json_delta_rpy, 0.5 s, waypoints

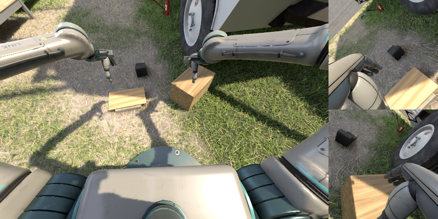R 576 -166 356, 0 0 -100, 100 2 0, 93, tips 15 -10 122, 21 103 119, 4 105 123, -13 105 119, -28 101 98. L 566 236 388, 0 0 -100, -100 -2 0, 93, tips 15 10 122, 21 -103 119, 4 -105 123, -13 -106 119, -28 -102 98. Camera 118 -3 756, 51 -2 -86, -4 -100 0

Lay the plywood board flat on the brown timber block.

{"right": {"position": {"x": 0.0, "y": -0.2, "z": -44.8}, "rotation": {"roll": 0.0, "pitch": -0.1, "yaw": 0.0}}, "left": {"position": {"x": 0.0, "y": 0.0, "z": -45.4}, "rotation": {"roll": 0.0, "pitch": -0.1, "yaw": 0.0}}}
